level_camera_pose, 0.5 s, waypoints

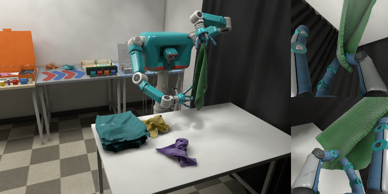R 348 590 1428, 90 0 44, 44 0 -90, 0, tips 0 -8 120, 85 0 118, 0 6 119, -79 0 120. L 413 229 1458, 30 82 -49, -26 56 78, 0, tips 0 8 120, 75 0 122, 0 -4 119, -75 0 122. Base. Camera 1615, 1 39 92, 100 -3 0
R587647607590500544544500410000t500500500i500500500m500500500r500500500 L603557614530582451474556578000t500500500i500500500m500500500r500500500 B500500500

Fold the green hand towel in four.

R583644606590513543543500410000t500516488m500476480r502500501 L609558618t500483488i502500500m500524480
